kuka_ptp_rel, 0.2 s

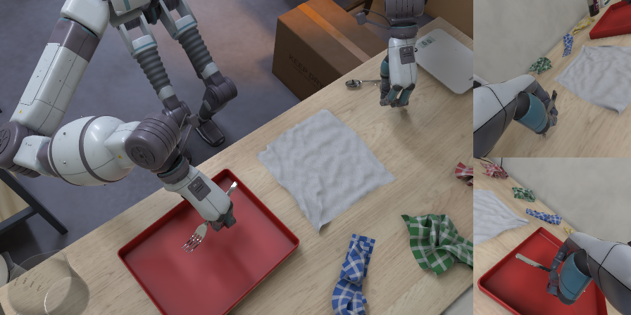R joints 87 56 -31 114 61 -87 27, 750 -314 921, 0 0 -100, 98 21 0, 0, tips 24 46 133, 28 67 135, 9 55 83. L joints 117 64 -71 115 73 -69 29, 740 248 923, 0 0 -100, -92 40 0, 0, tips 21 -52 151, 29 -65 153, 6 -63 153. Torso joints 276. Base. Camera 1067 -472 1790, -41 29 -87, 58 81 0

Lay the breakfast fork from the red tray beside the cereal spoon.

L: PTP_REL {A1 -0.62, A2 -1.22, A3 0.91, A4 -2.13, A5 5.23, A6 2.06, A7 -9.58}
L: SET_index({index_x 0.2, index_y 1.5, index_z -0.1})
L: SET_middle({middle_x 0.5, middle_y 1.3, middle_z -0.4})
